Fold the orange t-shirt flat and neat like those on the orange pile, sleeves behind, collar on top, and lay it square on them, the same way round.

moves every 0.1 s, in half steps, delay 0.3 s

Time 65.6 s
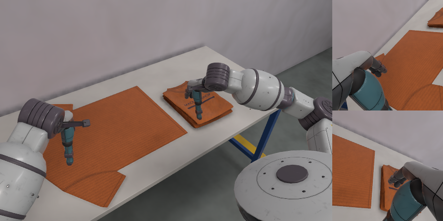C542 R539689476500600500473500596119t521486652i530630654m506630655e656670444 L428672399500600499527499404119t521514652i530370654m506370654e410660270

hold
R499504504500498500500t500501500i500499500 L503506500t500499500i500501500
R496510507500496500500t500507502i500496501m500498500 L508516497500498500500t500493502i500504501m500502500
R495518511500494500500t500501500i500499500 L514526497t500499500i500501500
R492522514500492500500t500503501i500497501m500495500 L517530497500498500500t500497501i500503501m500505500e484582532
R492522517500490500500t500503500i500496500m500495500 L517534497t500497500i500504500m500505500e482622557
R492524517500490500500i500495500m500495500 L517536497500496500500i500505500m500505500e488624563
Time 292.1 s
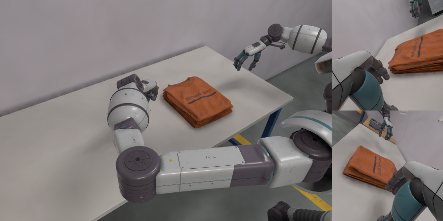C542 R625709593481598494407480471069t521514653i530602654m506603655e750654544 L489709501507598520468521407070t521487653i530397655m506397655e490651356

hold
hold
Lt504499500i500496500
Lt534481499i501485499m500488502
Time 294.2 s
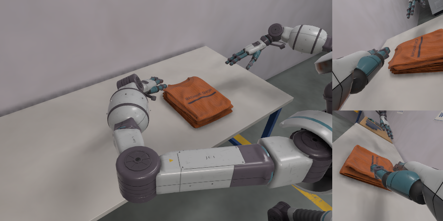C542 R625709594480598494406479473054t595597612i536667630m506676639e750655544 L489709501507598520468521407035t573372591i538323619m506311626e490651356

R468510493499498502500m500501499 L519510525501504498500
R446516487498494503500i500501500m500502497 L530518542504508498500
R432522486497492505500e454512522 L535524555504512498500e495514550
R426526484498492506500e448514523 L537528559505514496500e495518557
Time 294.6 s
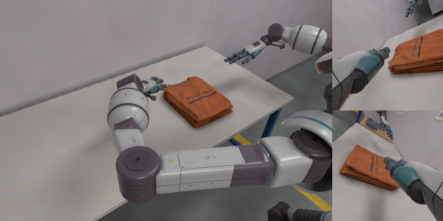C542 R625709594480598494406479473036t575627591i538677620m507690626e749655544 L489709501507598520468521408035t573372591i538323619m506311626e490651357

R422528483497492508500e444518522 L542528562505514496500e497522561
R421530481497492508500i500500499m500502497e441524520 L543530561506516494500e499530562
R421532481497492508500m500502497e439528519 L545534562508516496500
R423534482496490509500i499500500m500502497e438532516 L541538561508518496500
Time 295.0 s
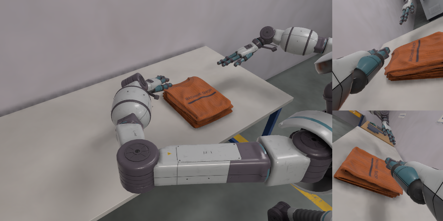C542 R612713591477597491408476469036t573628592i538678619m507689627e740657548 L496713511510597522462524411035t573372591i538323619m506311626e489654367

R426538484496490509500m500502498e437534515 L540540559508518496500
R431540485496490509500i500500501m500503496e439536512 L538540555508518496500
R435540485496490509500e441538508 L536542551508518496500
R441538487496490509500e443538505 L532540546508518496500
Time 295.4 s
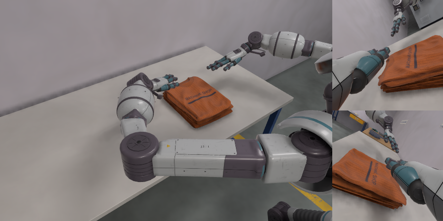C542 R596719587473595487412470463035t573628592i538678619m507688628e727663552 L505720524516596524452529417035t573372591i538323619m506311626e489661380

R450540488496490509500m500502497e445538504 L528542541506518494500
R456542490496490509500m500502497 L523542535506518494500
R464542493497490508500m500503496 L519542530508518496500
R471540493497490508500 L515542525508518496500
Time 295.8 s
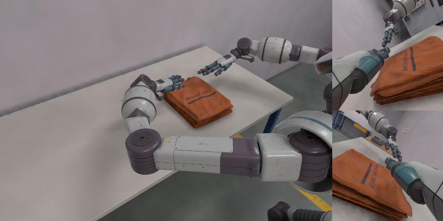C542 R582727584468593482417463458035t573628592i538678619m507688629e715670555 L513728534523594527443535426035t573372591i538323619m506311626e492671393

R477538494497490508500m500504496 L511538519506516494500
R483538496497492508500e468542490 L508536513505514496500
R488534499498492506500e472544488 L506536509504514498500
R494532501498494506500m500502497e475536490 L503532507504512498500
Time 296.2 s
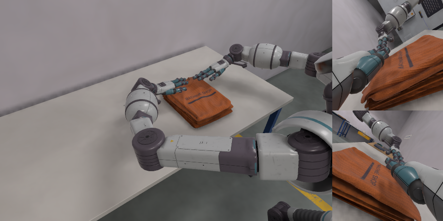C542 R574736582464590477423457453034t573628592i538678620m507687630e705678554 L517737541530591528435541436035t573372591i538323619m506311626e496680403

R496528499497494505500m500500499 L502528504504510498500
R498520499498496503500 L501520503504508498500
Rm500499501
R500502500
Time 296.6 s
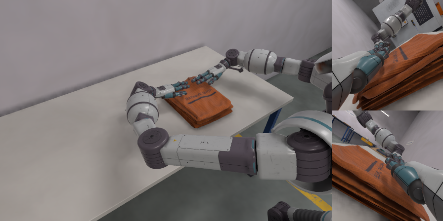C542 R571742582461588473427453450036t573628592i538678620m507690626e698687552 L519743543535590528430544444035t573372591i538323619m506311626e500687410

hold
hold
R500502500 L498502499
R500508500 L498508499
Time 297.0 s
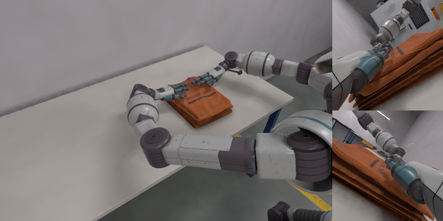C542 R571745581460587471430451449036t573628592i538678620m507690626e696688552 L519747543537588528429547448035t573372591i538323619m506311626e502689412

R500512500 L498512499
R500512500 L500512500
R500512500 L500512500
R500512500 L500512500
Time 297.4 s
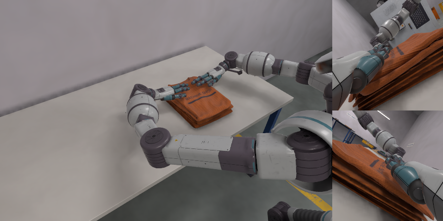C542 R571746581460587471429451449036t573628592i538678620m507689626e696689551 L519747543537589528429546448035t573372591i538323619m506311626e502689412

R500512500 L500514500
R500512500 L500512500e499498504
R501514498 L500512500
R500514500 L500510500
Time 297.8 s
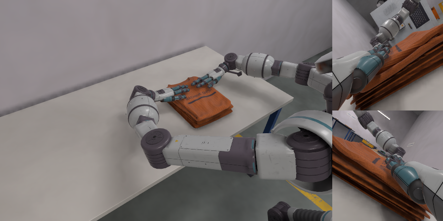C542 R571748581460587471429451449036t573628592i538678620m507689626e696690551 L519750543537589528429546448035t573372591i538323619m506311626e503690413

R500512500 L503512499
R500512500 L500512500
R500512500 L500512500
R500512500 L500512500497500501500
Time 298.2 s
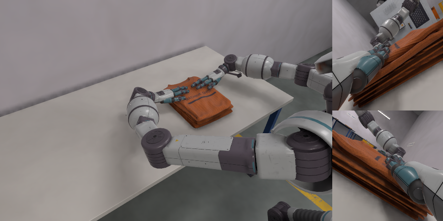C542 R571751581460587471429451449036t573628592i538678620m507689626e695691551 L519752543537589528429546448035t573372591i538323619m506311626e503690413

R500512500 L500512500
R500512500 L500512500
R500512500i500500499e496498502 L500514500
R500514500i500500499 L500512500
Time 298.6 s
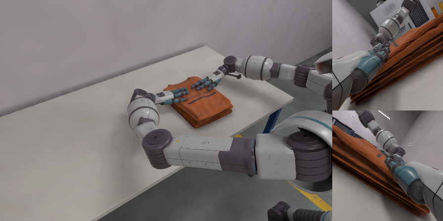C542 R571753581460587471429451449036t573628592i538678620m507689626e694693550 L519754543537589528429546448035t573372591i538323619m506311626e504692414

R500514500i500500498 L498512499
R500516500t499500500i500500498 L498514499
R499500502500500500500i500500498 L499500502i500500501
R499498502501500498500t499500501i500500497 Lt500500501
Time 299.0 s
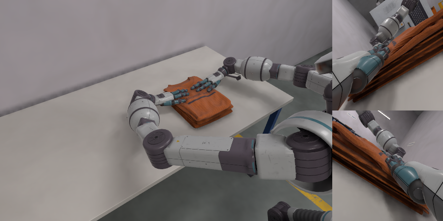C542 R571755581460587471430451449035t573628591i538677620m507689626e694693550 L519757543537589527429546447035t572372591i538323619m506311626e504693415

Li500501502
R500504500i500502494 L500502500
Ri500502495
Ri500499499 Lt500500501
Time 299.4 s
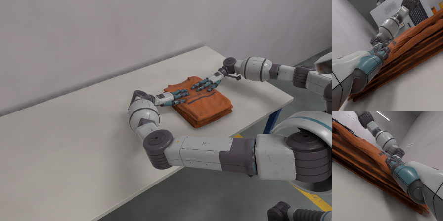C542 R571755581460586470430450449035t572628591i538677620m507690626e693694550 L519757543537589527429546447036t573372591i538322619m506310625e504693415

Ri500498502 Li500501500
Ri500499504 Lt501501500
Lt498499500i500500499
Ri500498504 Li500501500
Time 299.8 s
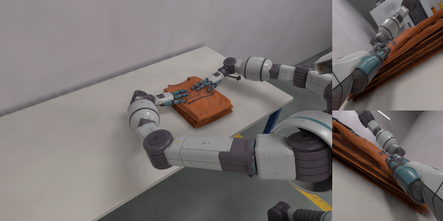C542 R571756581460587471430450449036t572628592i538679614m507690626e693693550 L519757543537589527429546447036t573372592i537322619m506310625e504693414

Ri500498504 Li500501501
R500502500 Lt499500500
hold
Ri500498502 Lt498500500
